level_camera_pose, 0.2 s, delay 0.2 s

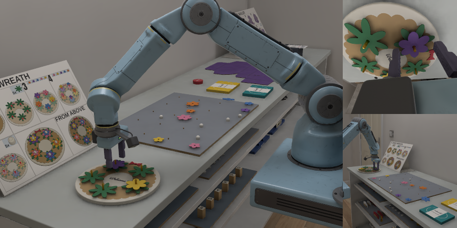R -185 522 1063, 0 100 0, 41 0 91, 58. Base. Camera 563, -1 34 94, 100 3 0
R454630516500600500541500591058 B500500500

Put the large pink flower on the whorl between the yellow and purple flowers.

R461622529501600500540500592058
